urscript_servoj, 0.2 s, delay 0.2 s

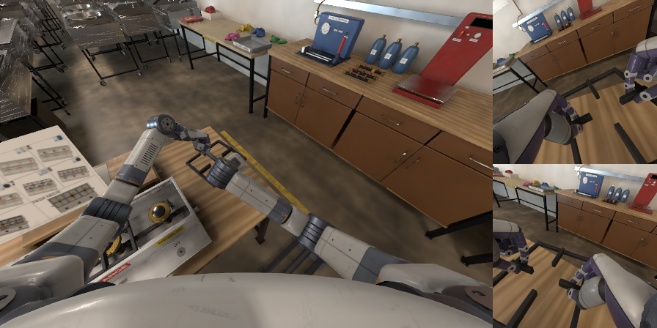R joints 31 -1 -57 96 -15 -95 103, 539 78 971, 29 35 -89, 77 -64 -1, 0, tips 16 36 124, 17 55 125, 7 45 63, -10 42 56, -22 42 51. L joints 39 27 -26 77 62 -74 -19, 627 181 971, -14 -17 -97, -77 64 0, 0, tips 16 -37 124, 17 -56 125, 6 -45 63, -10 -43 56, -22 -42 51. Torso joints 819. Base. Head 0 52. Camera 127 -1 1523, 61 0 -79, 0 -100 0
servoj([0.5344, -0.0235, -0.9908, 1.6764, -0.2687, -1.6532, 1.7903]) # right
rq_move(255) # right
set_thumb([0.016, 0.036, 0.124]) # right
set_index([0.017, 0.055, 0.125]) # right
set_middle([0.007, 0.045, 0.063]) # right
set_ring([-0.010, 0.042, 0.056]) # right
set_little([-0.022, 0.042, 0.051]) # right
servoj([0.6847, 0.4689, -0.4494, 1.3448, 1.0868, -1.2947, -0.3314]) # left
rq_move(255) # left
set_thumb([0.016, -0.037, 0.124]) # left
set_index([0.017, -0.056, 0.125]) # left
set_middle([0.006, -0.045, 0.063]) # left
set_ring([-0.010, -0.043, 0.056]) # left
set_little([-0.022, -0.042, 0.051]) # left
set_torso([0.819])
set_base([0.000, 0.000, 0.0000])
set_head([-0.0016, 0.9071])

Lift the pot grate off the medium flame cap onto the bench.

servoj([0.5339, -0.0249, -0.9942, 1.6826, -0.2736, -1.6607, 1.7902]) # right
set_thumb([0.018, 0.060, 0.113]) # right
set_index([0.022, 0.029, 0.112]) # right
set_middle([0.006, 0.045, 0.063]) # right
servoj([0.6797, 0.4748, -0.4455, 1.3585, 1.0890, -1.2954, -0.3277]) # left
set_thumb([0.018, -0.063, 0.112]) # left
set_index([0.021, -0.031, 0.113]) # left
set_middle([0.006, -0.046, 0.063]) # left
set_little([-0.021, -0.042, 0.051]) # left
set_base([0.011, -0.014, -0.1585])
